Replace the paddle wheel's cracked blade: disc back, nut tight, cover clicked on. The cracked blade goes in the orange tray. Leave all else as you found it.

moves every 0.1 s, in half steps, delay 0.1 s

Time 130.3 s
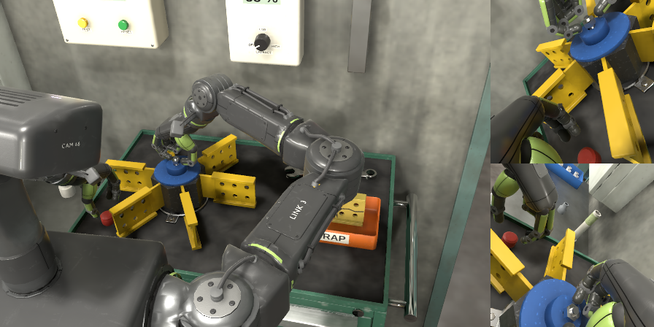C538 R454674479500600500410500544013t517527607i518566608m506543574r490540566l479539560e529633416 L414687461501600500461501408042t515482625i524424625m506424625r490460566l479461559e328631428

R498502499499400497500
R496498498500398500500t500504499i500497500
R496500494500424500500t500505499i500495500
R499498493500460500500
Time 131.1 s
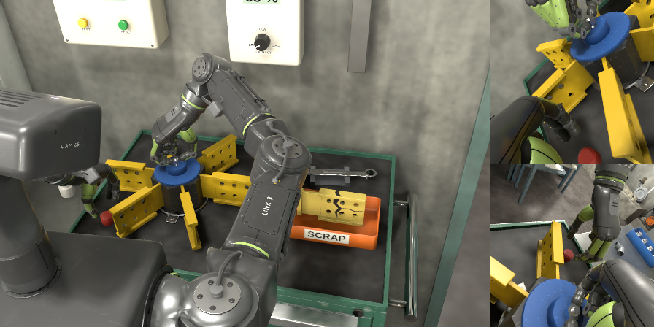C538 R454674479500600499404500471006t517531606i518562608m506543574r490540566l479539560e509637425 L414687461501600500461501408042t515482625i524424625m506424625r490460566l479461559e328631428

R507496499502600501500t502512494m500500497l501500497
R505496498501600503500t501511495i502487494m500500497r500500497l501500497e575482463
R503494497501596503500t501509496i502489495m500500497r500500497
R502494496501590503500t500507497i502490496m500500497l500500498
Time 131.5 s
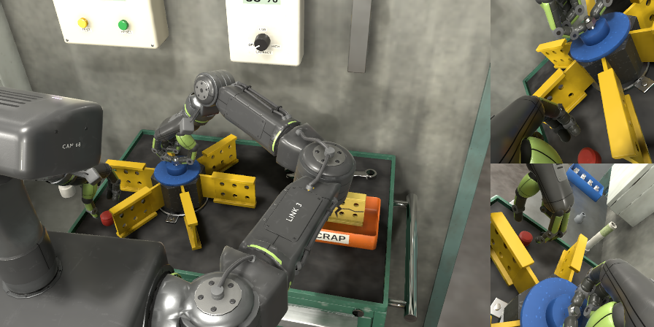C538 R454675479501600499408501539003t518534605i518560607m506543570r491540562l479539556e526636418 L414686461501600500461501408042t515482625i524424625m506424625r490460566l479461559e328631428

R502496496501586503500t500505497i502492496m500500497r499500497l500500498
R502496496501584503500t500504498i500494497m500500497l500500498
R500496496501586503500t500502499i500496498m500500497r500501497l500501498
R500496496502592501500t499501499i500497498m500501498
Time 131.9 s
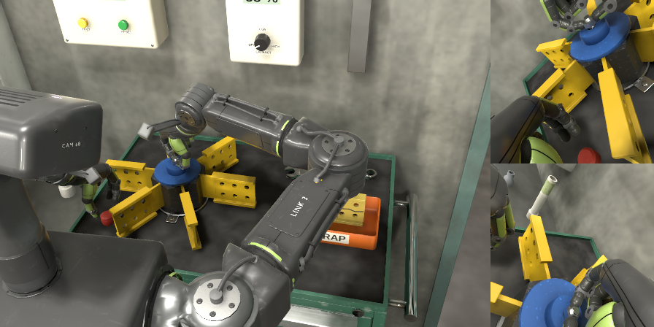C538 R455675478500600499450501587004t518533606i518560608m506543566r490540559l479540553e531629415 L414687461501600500461501408042t515482625i524424625m506424625r490460566l479461559e328631428

R500496496500600500500t499500500i501497499m500501500r500502500l500501500
R499496497499606502500t500499500i501497499m500500502r499501502l500500501
R499496497499608502500i500498499m500500503l500500502
R499498497500608500500m500500503r500500503l500500502e407490534
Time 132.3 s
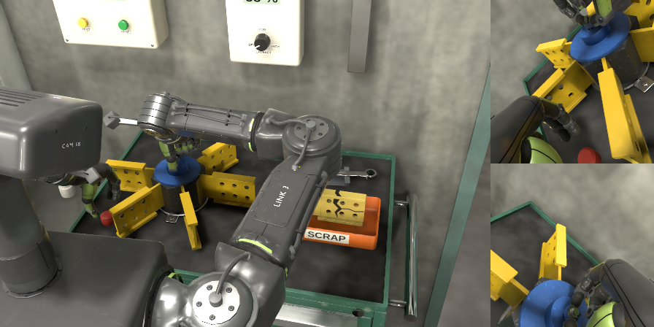C538 R455675478500600500522500598006t517532607i518560608m506544566r490541559l478540553e521624420 L414687461500600500461501408042t515482625i524424625m506424625r490460566l479461559e328631428

R497498497500608500500m500500503l501500502
R497498497500608500500t500502499e396488523
R500500496497606501500i501497499m500499500e399492517
R500498496498582499500t500501499i500498499m500500499
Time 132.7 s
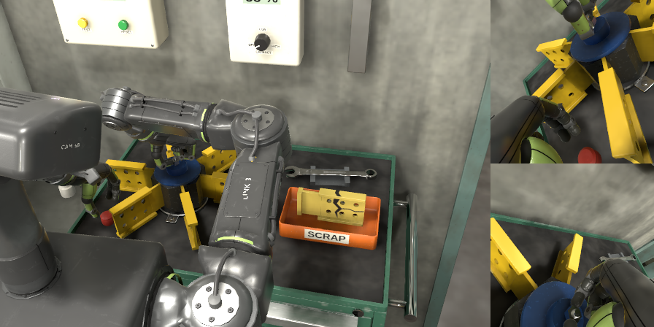C538 R454674478500600501585500553006t517532607i518561608m506544569r490541561l479540555e502622426 L414687462500600500461501408042t515482625i524424625m506424625r490460566l479461559e328631428

R500500496498544499500t501499500i500500499l499500499
R502498496497488501500t501497500i500502500e503486497
R503498497497434501500t500494502i499504500e551464487
R504498495500402500500t500496500
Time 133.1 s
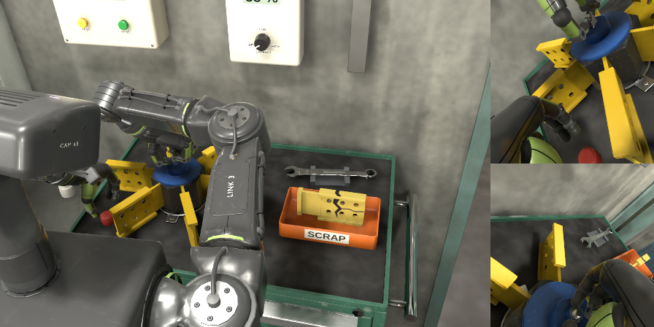C538 R454674478500600500592500539008t517530607i518562608m506544568r490541561l478540555e493622427 L414687462501600500461500408042t515482625i524424625m506424625r490460566l479461559e328631428

R504498495500392500500t500499500i500503500m500500502r500499501l501500502
R503498497500392500500t500501499m500500504r500500502
R502496501500394500500m500500505r500500502
R500498500500394500500r500500502l500500502
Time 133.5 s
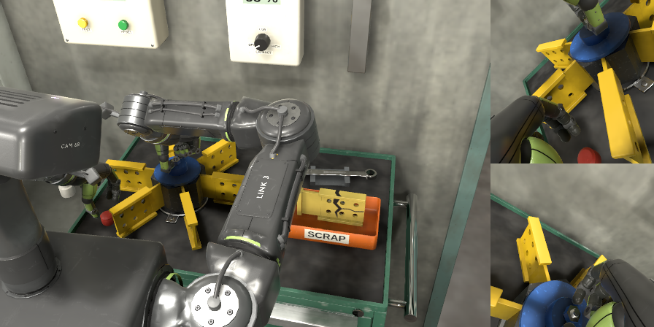C538 R455675478500600500536500593012t517527607i518566608m506544571r490541563l478540556e512618422 L414687461501600500461501408042t515482625i524424625m506424625r490460566l479461559e328631428

R500498500500394500500r500500502e574526469
R503498499500400500500m500500501
R502496501500408500500r500499501l500500501
R502498501499414502500r500499501
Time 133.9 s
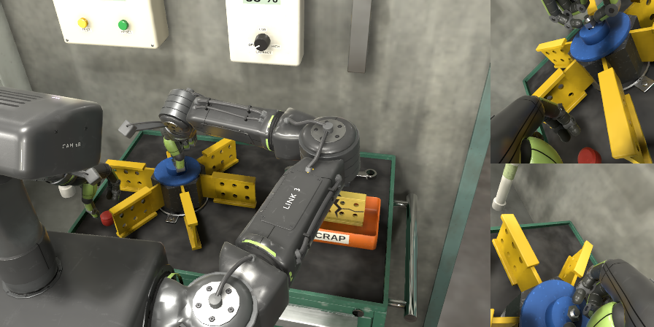C538 R455674478501600500462501592012t517528606i518566608m506544574r490541565l478540558e528623416 L414687461501600500461501408042t515482625i524424625m506424625r490460566l479461559e328631428

R502498501499416502500
R502500501500418500500l501499501
R500500500500414500500e474554519
R499500497500408500500
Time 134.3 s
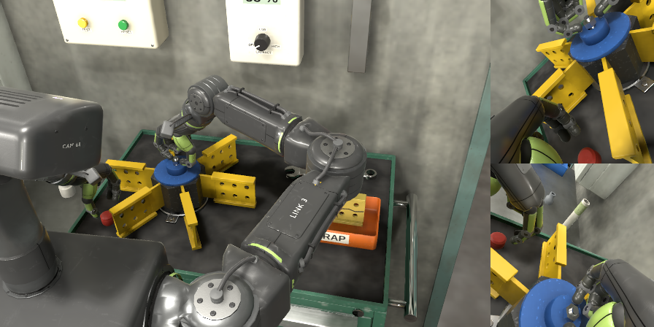C538 R454674479501600499415501553012t517528606i518566608m506544574r490540566l479539559e530631416 L414687462501600500461501408042t515482625i524424625m506424625r490460566l479461559e328631428

R499500497500402500500
R499500497501398498500
R497500497503408499500t500505500i500495500
R498498495502440501500
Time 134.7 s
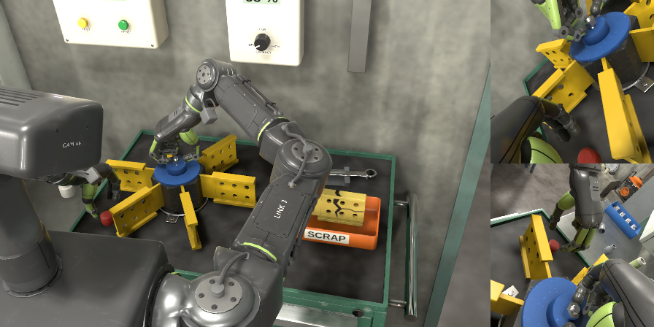C538 R454674479500600499401500483012t517528606i518566608m506544574r490540566l479539559e517638423 L414687462500600500461500408042t515482625i524424625m506424625r490460566l479461559e328631428

R502496496500474500500
R503498497501498498500
R503498497501522498500t501501498i501495497m500500499
R505498498500562500500t501507495i502489494m500500497r500500497l500500498e566504478
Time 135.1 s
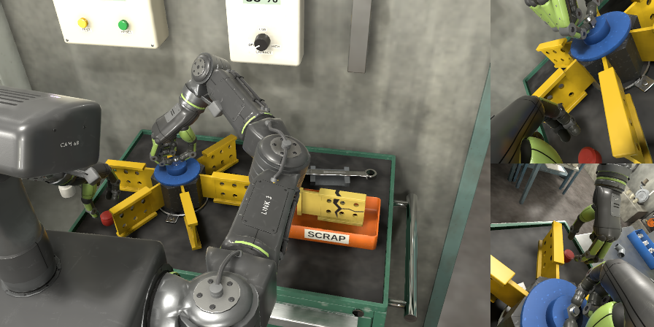C538 R453674479500600500405500468006t517532607i518562608m507544574r490540566l479539559e508637425 L414687461501600500461501408042t515482625i524424625m506424625r490460566l479461559e328631428

R507498499502592501500t502512493i503486492
R508494497502600501500t501509496i502489495m500500497r500500497l501500497
R506494496501598503500m500500497r500500497e564476467
R503494497501594503500t501506497i501491496m500500497r500500497l501501498
